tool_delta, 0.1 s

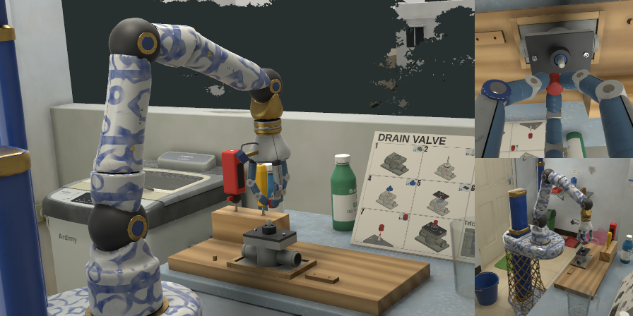R 48 424 1597, 0 100 1, -30 -1 95, 12, tips 0 -14 146, 13 7 146, -12 7 146. Base. Camera 1491, -1 20 98, 100 7 0

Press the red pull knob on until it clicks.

R508504504500501492488t500516491i479487486m519489487 B500500500
